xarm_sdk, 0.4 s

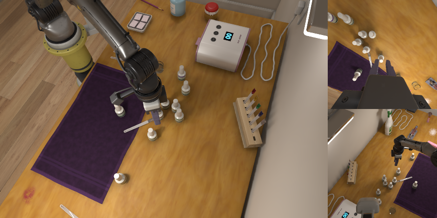R 502 209 160, 6 1 -100, 98 -19 6, 20. Camera 783 168 775, -43 11 -89, 38 92 -7
arm.set_servo_cartesian([501.5, 209.4, 160.3, 176.8, -1.1, 79.3])
arm.set_gripper_position(216)

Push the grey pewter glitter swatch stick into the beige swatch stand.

arm.set_servo_cartesian([445.3, 179.0, 109.8, 179.0, 10.9, 85.1])
